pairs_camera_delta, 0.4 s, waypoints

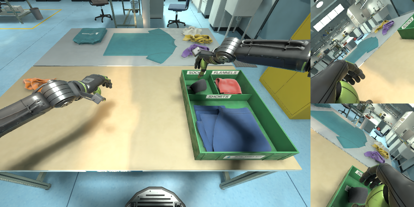R 219 -164 660, -7 54 84, -1 -84 54, 50, tips 15 14 124, 21 79 125, 4 80 125, -13 80 122, -28 82 109. L -223 -51 591, 8 35 93, -24 91 -33, 50, tips 15 -15 125, 21 -79 125, 4 -80 126, -13 -80 121, -27 -82 109. Base. Head 0 50. Camera 1439, 0 -64 -77

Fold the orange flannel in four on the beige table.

R: position x=-1 y=+0 z=+1 rotation rx=-0.1 ry=+0.0 rz=+0.0 grip=+1 thumb thumb_x=+0 thumb_y=-1 thumb_z=+0 index index_x=+0 index_y=-1 index_z=+0 middle middle_x=+0 middle_y=+0 middle_z=+0 ring ring_x=+0 ring_y=+0 ring_z=+0 | L: position x=-1 y=+0 z=+1 rotation rx=-0.1 ry=+0.0 rz=+0.0 grip=+1 thumb thumb_x=+0 thumb_y=+0 thumb_z=+0 index index_x=+0 index_y=+0 index_z=+0 middle middle_x=+0 middle_y=+0 middle_z=+0 little little_x=+0 little_y=+0 little_z=+0 | base forward=-1 left=+102 turn_left=+0.0
